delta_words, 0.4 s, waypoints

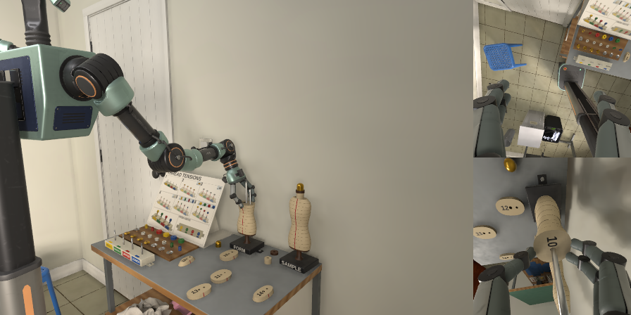R 32 390 1235, 37 91 -20, 66 -11 74, 48, tips 0 -33 145, 12 35 147, -12 29 146. L -738 44 1365, 0 100 0, 87 0 -50, 126, tips 0 75 145, 12 -74 147, -12 -74 147. Base. Camera 591, 0 16 99, 100 2 0

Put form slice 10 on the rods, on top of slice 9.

R right 0 open 10t500495500i500506500m500506500 L right 0 tipaway 0 B500500500
